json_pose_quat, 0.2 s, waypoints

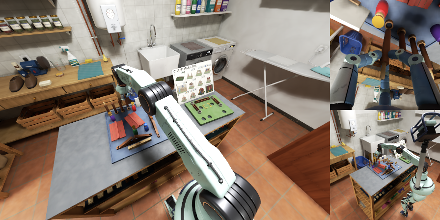R 750 125 149, 34 6 -94, 5 100 8, 13, tips 0 -15 146, 13 8 146, -12 7 146. Base. Camera 41 171 684, 60 -33 -73, -48 -87 0
{"arm": {"position": [0.750, 0.125, 0.149], "rotation": [0.174, 0.031, 0.984, 0.037], "gripper": 0.013, "thumb": [0.000, -0.015, 0.146], "index": [0.013, 0.008, 0.146], "middle": [-0.012, 0.007, 0.146]}, "base": [0.000, 0.000, 0.000]}

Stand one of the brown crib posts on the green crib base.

{"arm": {"gripper": 0.000, "thumb": [0.000, -0.009, 0.143], "index": [0.005, 0.003, 0.142], "middle": [-0.005, 0.003, 0.142]}}
